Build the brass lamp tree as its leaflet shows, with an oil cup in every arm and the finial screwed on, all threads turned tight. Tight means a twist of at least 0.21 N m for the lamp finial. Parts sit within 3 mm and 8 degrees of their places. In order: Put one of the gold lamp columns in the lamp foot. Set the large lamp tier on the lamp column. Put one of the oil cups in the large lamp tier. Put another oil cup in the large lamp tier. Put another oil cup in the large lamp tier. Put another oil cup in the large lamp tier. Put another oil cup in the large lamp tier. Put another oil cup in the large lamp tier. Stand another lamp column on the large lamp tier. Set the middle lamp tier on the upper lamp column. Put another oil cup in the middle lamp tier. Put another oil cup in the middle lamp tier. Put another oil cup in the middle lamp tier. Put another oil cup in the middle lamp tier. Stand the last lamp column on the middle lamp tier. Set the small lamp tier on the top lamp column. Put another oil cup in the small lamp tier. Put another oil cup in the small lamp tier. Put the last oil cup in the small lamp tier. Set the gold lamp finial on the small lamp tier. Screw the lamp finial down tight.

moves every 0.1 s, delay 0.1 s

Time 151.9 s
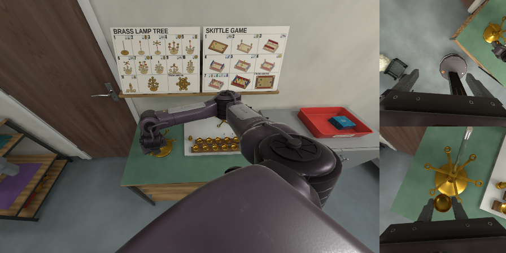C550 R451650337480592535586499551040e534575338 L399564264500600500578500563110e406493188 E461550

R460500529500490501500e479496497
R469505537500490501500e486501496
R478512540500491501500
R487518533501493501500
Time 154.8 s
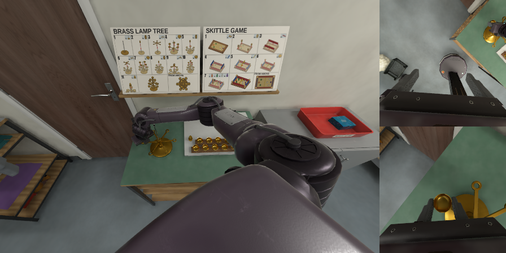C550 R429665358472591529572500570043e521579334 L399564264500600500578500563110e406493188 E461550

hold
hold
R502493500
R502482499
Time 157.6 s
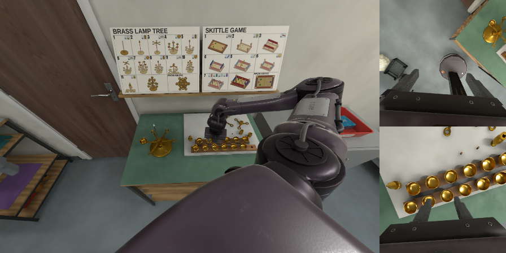C550 R540661356509598519598495480052e594554321 L398564264500600500578500563110e406493188 E461550

R552505515507512500500
R552506514507512500500
R551506514507511499500
R551506513507510498500
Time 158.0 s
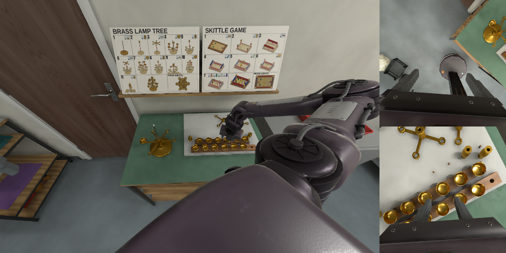C550 R563664363513595527592498461052e603550311 L398564264500600500578500563110e406493188 E461550

R551506512506510498500
R550507511505509498500e505498492
R542507509504507499500e503501495
R531505506502505499500
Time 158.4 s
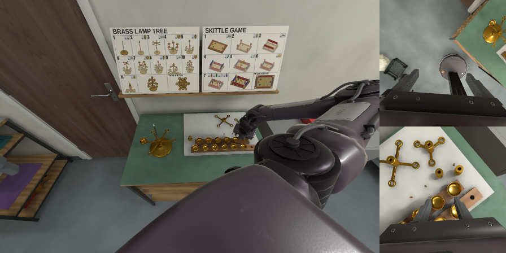C550 R586667369521592533585499448052e606548307 L398564264500600500578500563110e406493188 E461550

R519503501501503499500
R507500500501502500500
hold
hold
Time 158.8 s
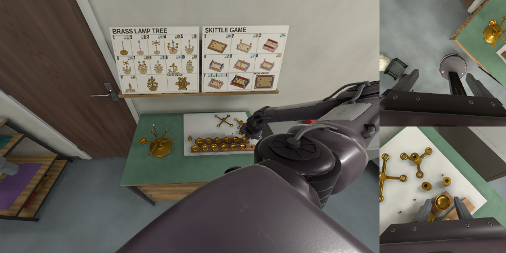C550 R595669371523591533582500443052e606547306 L398564264500600500578500563110e405493188 E461550

hold
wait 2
R498500498
hold
R499499498
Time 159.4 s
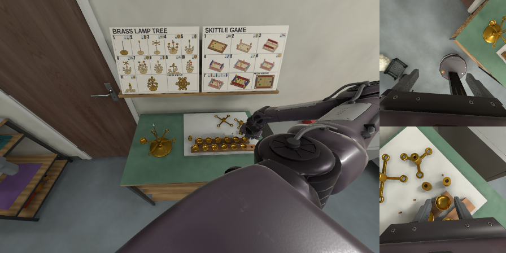C550 R594669371523591534582500443052e606547306 L398564264500600500578500563110e405493188 E461550

hold
hold
R500508499
R500516498
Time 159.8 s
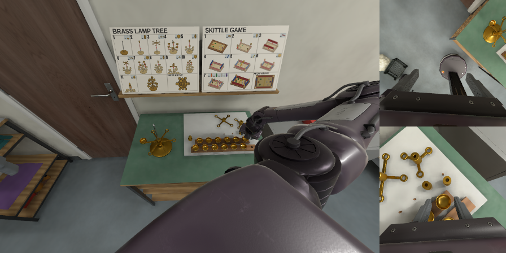C550 R594670371523591534582500443052e606547306 L398564264500600500578500563110e406493189 E461550

R500518498
R500516499
R500509498
hold
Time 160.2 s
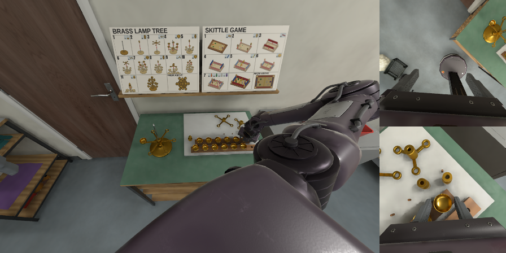C550 R594678370523591533582500443052e602551311 L398564264500600500578500563110e406493188 E461550

hold
hold
R500499500500500500460
R500499500500500500460
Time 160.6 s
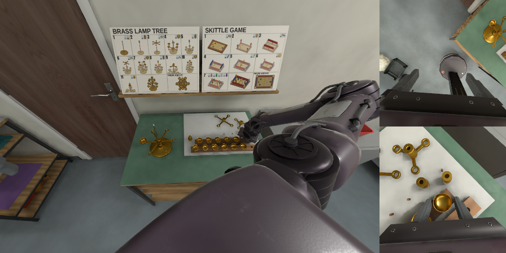C550 R594678371523591533582500443052e602551312 L398564264500600500578500563110e406493189 E461550

R500499499500500500460
hold
hold
R500499499500500500460
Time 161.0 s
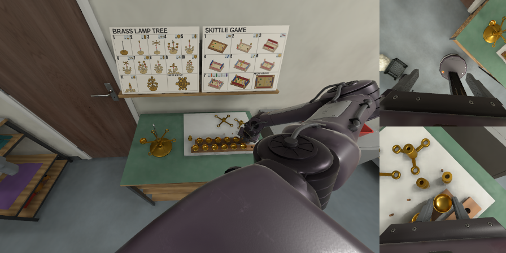C550 R594678371523591533582500443041e602551311 L398564264500600500578500563110e406493188 E461550

R500497499500500500490
R499487499500500500490
R497477499501499500490
R483473497501496500500
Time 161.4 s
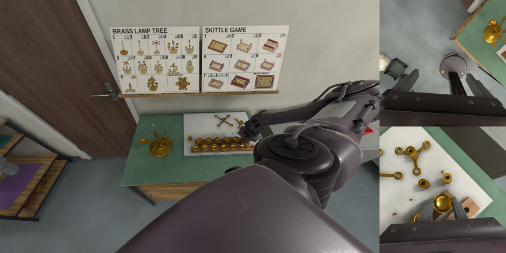C550 R594674371523591533582500443040e603550310 L398564264500600500578500563110e406493188 E461550

R467474496500493500500
R456480496500490500500
R450486497500488499500
R447490497500487499500
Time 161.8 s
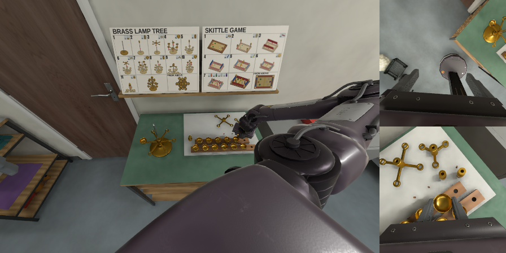C550 R579664370519591536589500454040e606547306 L398564264500600500578500563110e405493189 E461550

R447492496500486500500
R448493495500486500500
R447493495500485500500
R447493496500485501500
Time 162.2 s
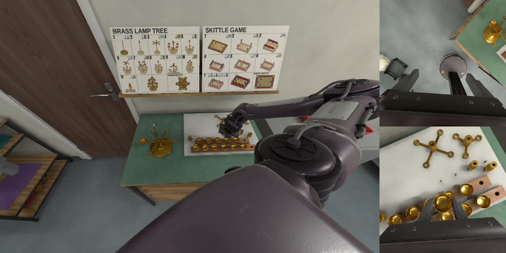C550 R555661368511591539597500474040e602550312 L398564264500600500578500563110e406493188 E461550

R447494495500485501500
R446495495500484500500
R446496495500484500500e475510524
R447496496500485500500
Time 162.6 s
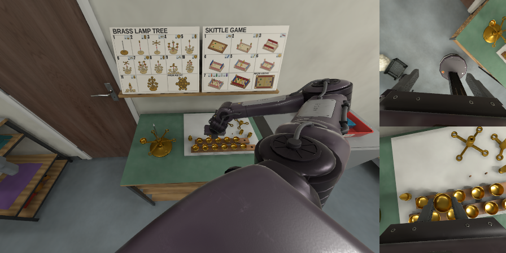C550 R529659366499591540600500501040e592555323 L398564264500600500578500563110e406493188 E461550

R447496496500485500500
R447497494500485500500
R447497494501485500500
R447498494501486501500
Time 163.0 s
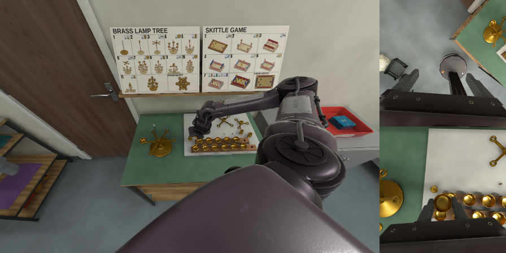C550 R508658365492591540598500521040e583558330 L398564264500600500578500563110e406493188 E461550

R448500494500487500500
R449500495500488500500e460507516
R452500495500489500500e461505513
R463501495500492500500e468504509
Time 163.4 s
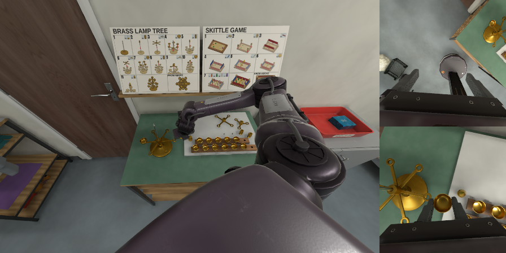C550 R485659363484591537592500540040e567562337 L399564264500600500578500563110e406493188 E461550

R475501496500495501500
R488499498
hold
R500499499
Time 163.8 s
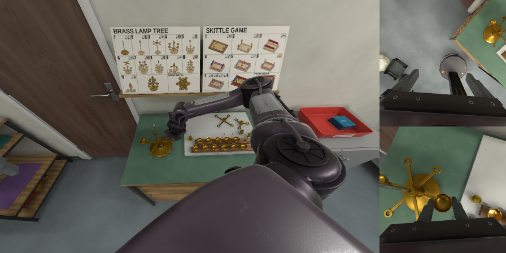C550 R476659362481591536589500546040e558563340 L399564264500600500578500563110e406493188 E461550

hold
R500500499
R501505499
R501511499
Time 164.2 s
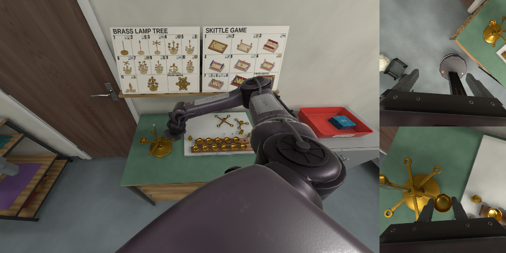C550 R476660362481591536589500546040e558564340 L399564264500600500578500563110e406493188 E461550

R501513499
R501512500
R501507499
hold
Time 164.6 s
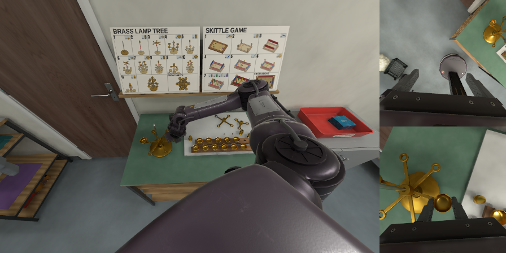C550 R476665362481591536589500546040e557566340 L399564264500600500578500563110e406493188 E461550

hold
R501499499
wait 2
R501499500
hold
R501499499
hold
R501499499
R501499499500500499512
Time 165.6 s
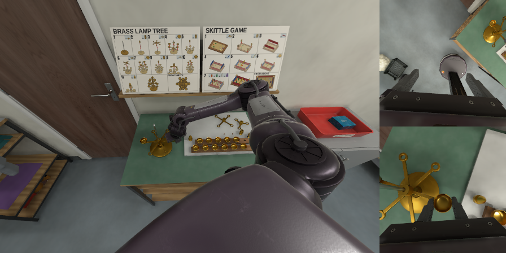C550 R476665362481591536589500546040e557566340 L399564264500600500578500563110e406493188 E461550

hold
hold
hold
hold
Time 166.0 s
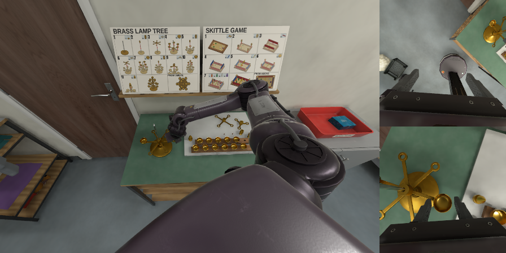C550 R476665362482591536589500546052e556566340 L399564264500600500578500563110e406493188 E461550

hold
R500493499
R501482499
R513478499500502500500
R534485498499506501500
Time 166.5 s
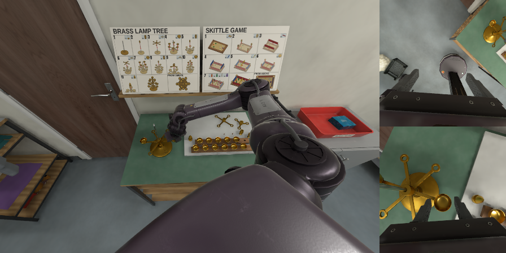C550 R477660362482591536589500546052e560564339 L399564264500600500578500563110e406493188 E461550

R549494497498510500500
R554500496497512500500
R554503496497512500500e535491485
R554504497497513500500e534490483
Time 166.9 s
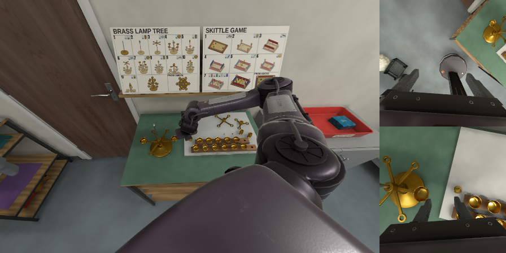C550 R495658361486592536594501533052e573561335 L399564264500600500578500563110e406493188 E461550

R553505497497514500500e532492481
R554506496497514500500e530490480
R554506496496514500500
R554505496496515500500
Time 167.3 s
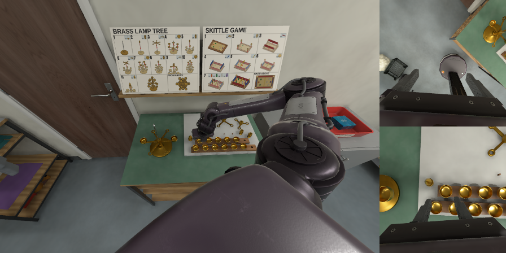C550 R522661360494594533599503510052e592555324 L398564264500600500578500563110e406493188 E461550

R554506495497515500500
R554506496497515500500
R553507496496515500500
R553507496497514500500
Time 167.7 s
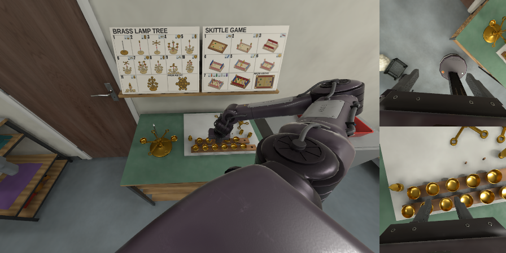C550 R543663359500596529599503490052e599552316 L398564264500600500578500563110e406493188 E461550

R553506496497513499500
R553506496497513499500
R552506495497513500500
R551505495498512500500
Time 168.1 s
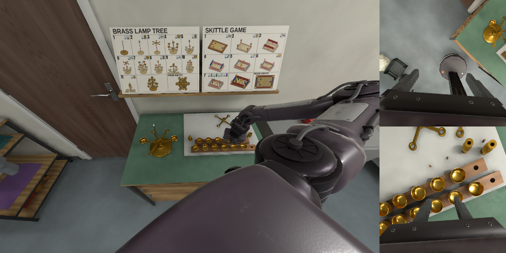C550 R566667358506597523595501469052e605548307 L398564264500600500578500563110e406493188 E461550

R544504496498509500500
R532503497499506500500
R520501498
R508499499500501500500
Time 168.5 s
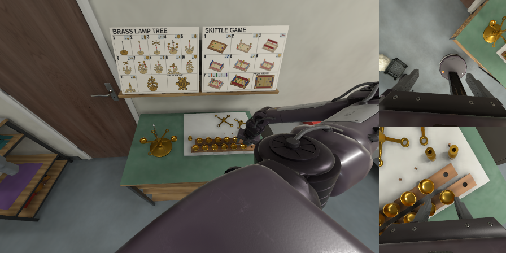C550 R585669357509598519590501456052e608545302 L398564264500600500578500563110e405493189 E461550

hold
hold
hold
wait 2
R498499498
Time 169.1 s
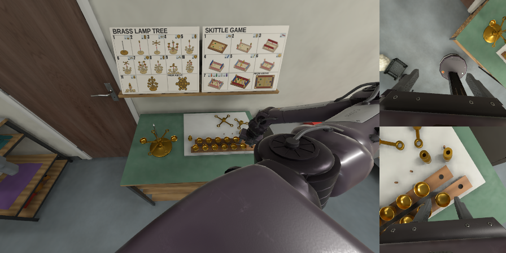C550 R587669357509598519589500455052e608544301 L398564264500600500578500563110e406493189 E461550

hold
hold
hold
R500508499
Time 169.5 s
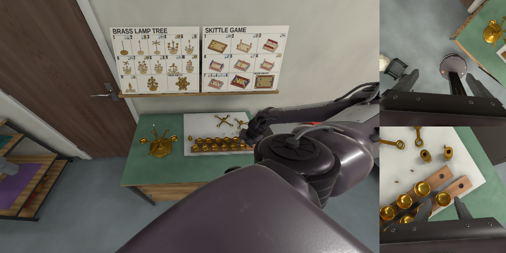C550 R587669356509598519589500455052e608544301 L398564264500600500578500563110e406493189 E461550

R500517499
R500519499
R501516499
R501509498
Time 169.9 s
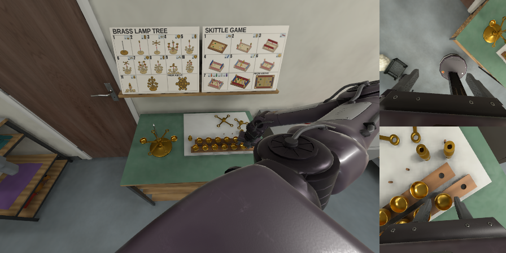C550 R587676356509598519589500455052e606547306 L398564264500600500578500563110e406493189 E461550

hold
hold
hold
R500499499500500500460
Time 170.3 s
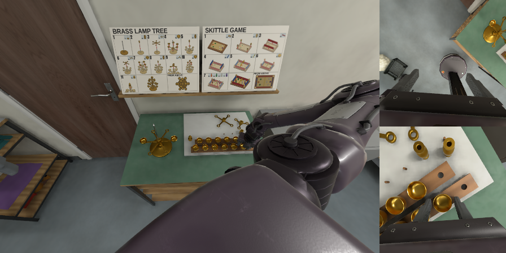C550 R587678356509598519589500455052e605548307 L398564264500600500578500563110e406493188 E461550

R500499499500500500460
R499499499500500500460
R499499499500500500460
R500499499500500500490
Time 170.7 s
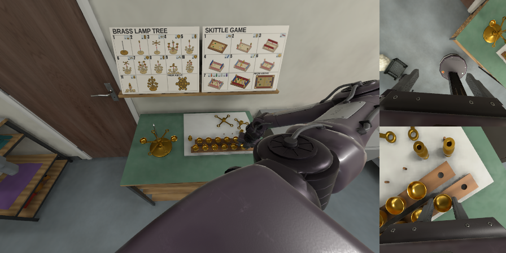C550 R587678356509598518589500455040e605548307 L398564264500600500578500563110e406493188 E461550

R500499499500500500490
R500497499500500500490
R500487499
R497475499
R484467501500498500500
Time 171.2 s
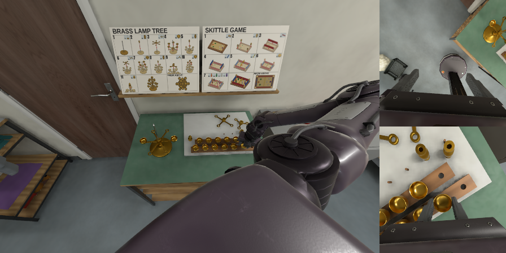C550 R586672356509598518589500455040e607545304 L398564264500600500578500563110e405493188 E461550

R469465503500496499500
R459469505500495499500
R453473507500494500500
R450476507500493500500
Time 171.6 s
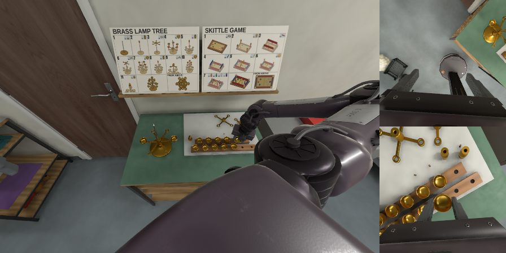C550 R572660359508598519592500461040e608545303 L398564264500600500578500563110e405493189 E461550

R449478507500493500500
R450479507500493500500
R450480506500492500500
R449481506500492500500
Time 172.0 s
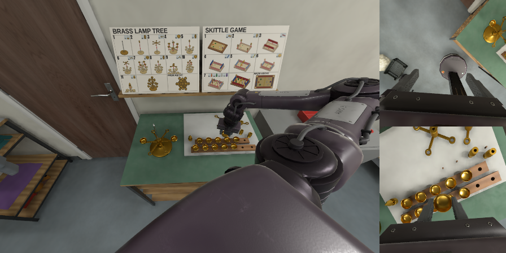C550 R550651362506598520596500471040e603549311 L398564264500600500578500563110e406493188 E461550

R448481507500492500500
R447482507500492500500
R448483507500492500500e466506531
R448484507500492500500e462501530
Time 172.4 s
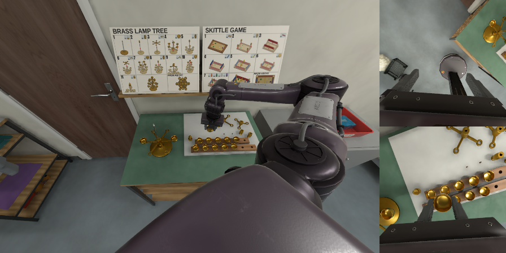C550 R527643366503598520599500483040e592554323 L398564264500600500578500563110e406493188 E461550

R448483507501491500500e459501527
R448485506501491500500
R447486506500492500500
R446488506500492500500e452491520
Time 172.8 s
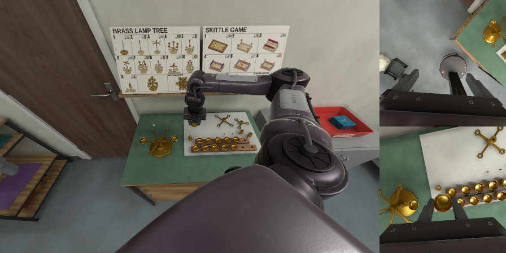C550 R501636370501598521600500498040e570554337 L399563264500600500578500563110e406493188 E461550

R446489507501491500500e451484517
R446490508501491500500e450489513
R447493507500492500500e448496508
R447496506500492501500
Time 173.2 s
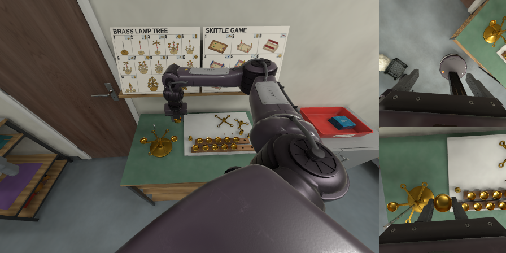C550 R477632373498598521599499511040e548550343 L399564264500600500578500563110e406493188 E461550

R446499507500492501500
R447505507501492500500
R449512506501493500500
R454523506501493501500
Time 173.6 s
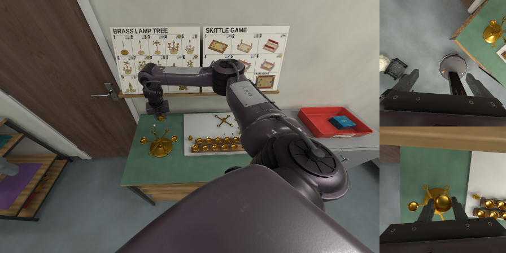C550 R453635377496598520597499523040e525552341 L399564264500600500578500563110e406493188 E461550

R460532505501493501500
R472540504500494500500
R483543503500494500500
R493537501501495501500
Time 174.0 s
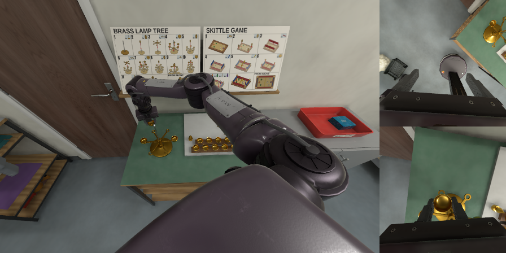C550 R439652379494598519595499532040e507561333 L399564264500600500578500563110e407493188 E461550

R499527500
R503514500
R503504499
hold
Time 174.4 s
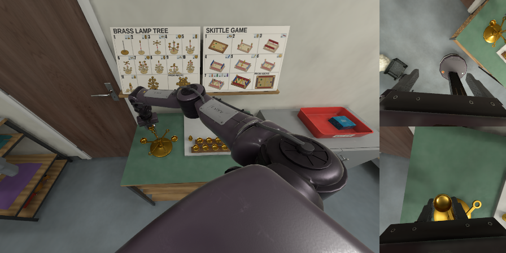C550 R438659379493598520594500534040e504565331 L399564263500600500578500563110e407493187 E461550

R502500498500499500500
R502499499
hold
hold
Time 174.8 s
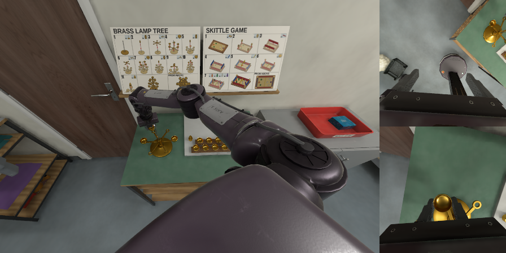C550 R438659379493598520594500535040e505565331 L399564264500600500578500563110e407493188 E461550

hold
R503499498
R505499498
hold
hold
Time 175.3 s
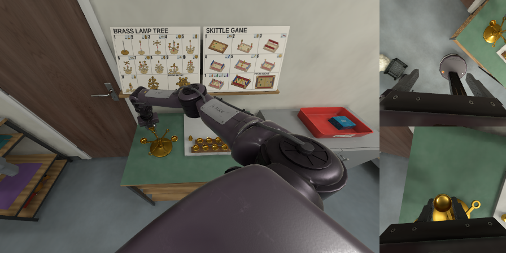C550 R439659379493598520594500535040e506565332 L399564264500600500578500563110e407493188 E461550

hold
R501500499
R502505499
R503511499
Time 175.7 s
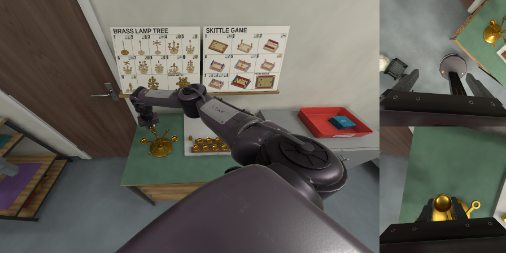C550 R439660379493598520594500535040e505565332 L399564264500600500578500563110e407493188 E461550

R503512499
R502510499
R502506499
hold
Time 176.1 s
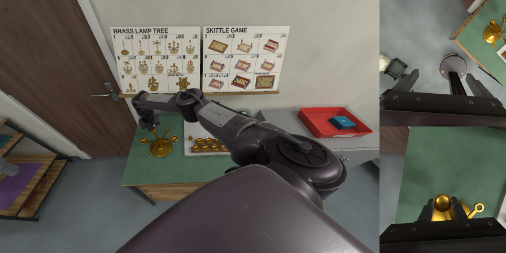C550 R439665379493598520594500535040e503569329 L399564264500600500578500563110e407493188 E461550

hold
hold
R502499499500501500512
hold
hold
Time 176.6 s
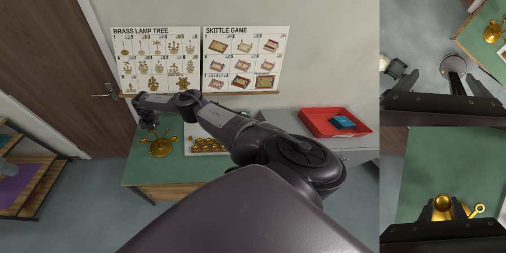C550 R439665380493598520594500534040e503569329 L399564264500600500578500563110e407493188 E461550

hold
hold
hold
R502492498
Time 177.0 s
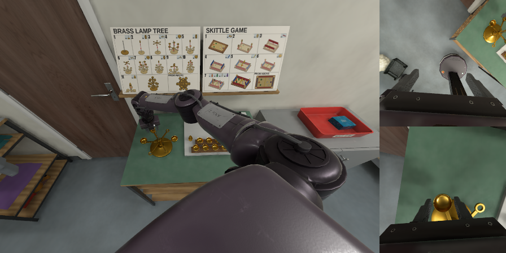C550 R439665380493598520594500534052e503569329 L399564264500600500578500563110e407493188 E461550

R502481498
R505468498500501500500
R511458497499503500500e516476514
R520455498498505500500
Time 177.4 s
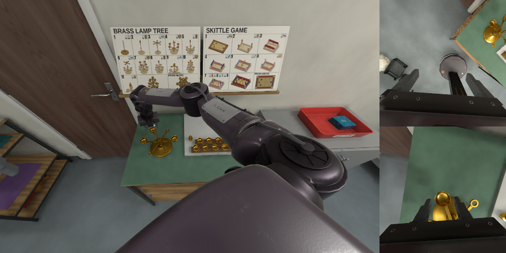C550 R440655379493598520594500533052e507565332 L399564264500600500578500563110e407493188 E461550

R532460497498505500500
R542469496498506500500
R550480496497506500500
R553489495497507500500
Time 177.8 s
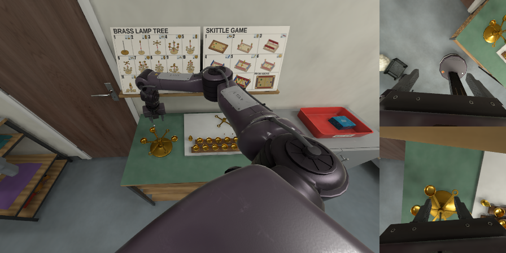C550 R454639378494598518597501525052e524555340 L399564264500600500578500563110e407493188 E461550

R555497495497507499500
R555502495497507499500e544499501
R554505495497508500500e543498498
R553507495497508500500
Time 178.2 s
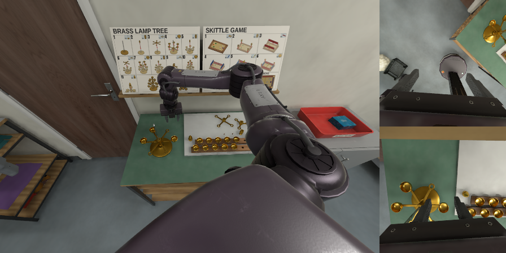C550 R478638377496599515599502514052e546554343 L399564264500600500578500563110e406493188 E461550

R553509495497507500500
R552510495498507500500
R551512495498508500500
R551513495497508500500
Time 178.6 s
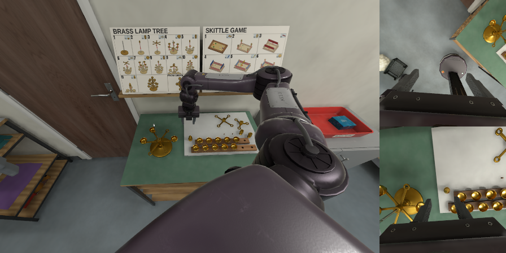C550 R504644375498599511600502501052e570555337 L399564264500600500578500563110e406493188 E461550

R551514495497508500500
R551515495498508499500
R551515495498507499500
R550515495498507500500
